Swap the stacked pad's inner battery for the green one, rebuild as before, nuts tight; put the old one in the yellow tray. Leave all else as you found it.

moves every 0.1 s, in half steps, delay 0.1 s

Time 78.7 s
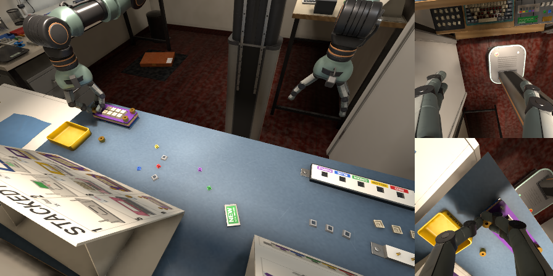C548 R402606380500600500579500561003t500490645i512504645m488516646e435541452 L579602376500600501413499549126t500575645i512426647m488426647e617530444

hold
Ri500498499m500486494
hold
R506498501
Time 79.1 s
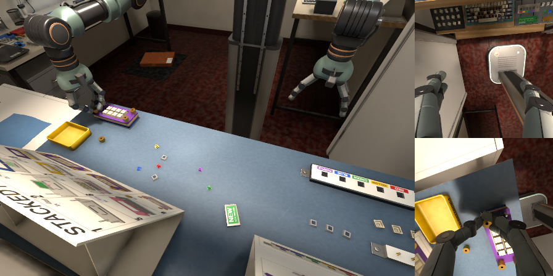C548 R402606380499600500558500581003t500490644i512504645m488516646e435541452 L579602376500600501413499549126t500575645i512426647m488426647e617530444

R506494501
R506490501
R506488501
R504488501
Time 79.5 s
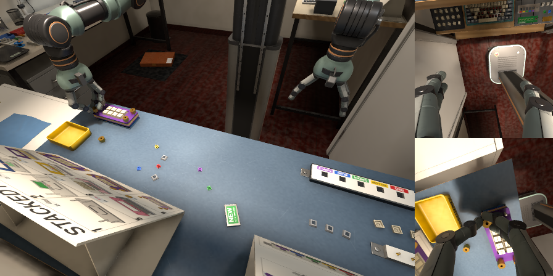C548 R402605380499600500559500581003t500491644i512504645m488516646e435541452 L579602376500600501413499549126t500575645i512426647m488426647e617530444

Ri500499500
Rt500511495i500501500m500487495
Rt500508497i500502501m500488496
Ri500501500
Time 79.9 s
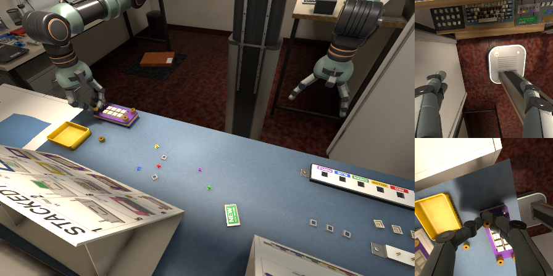C548 R403604380500600500559500581003t500491644i512505646m488517646e435541452 L579602376500600501413499549126t500575645i512426647m488426647e617530444

R500496502
R500488502t500508496i500499500m500488495
R502480500500502500500
R504476487500514500500
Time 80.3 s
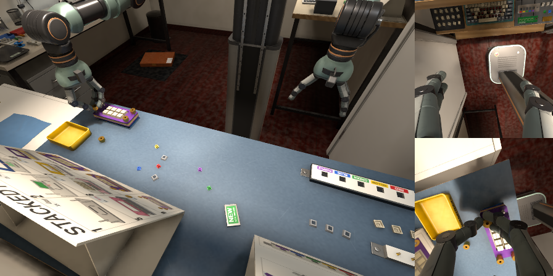C548 R403603380500600500559500581004t500491645i512506646m488517646e434541453 L579602376500600501413499549126t500575645i512426647m488426647e617530444

R507478472500534500500
R513486447500564500500
R519494425500590500500
R521498413500602500500t500509496m500487495
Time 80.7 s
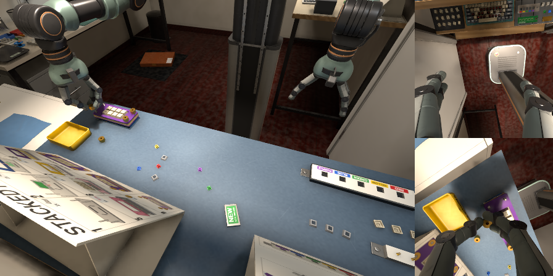C548 R404599373500600500579500562004t500491644i512506646m488517646e436542446 L579602377500600501413499549126t500575645i512426647m488426647e617530444

R521498413500606500500t500510495i500498499m500486494
R520498419498602500500t500512494i500497499m500485494
R516500432498588500500m500484494
R512510455500562500500
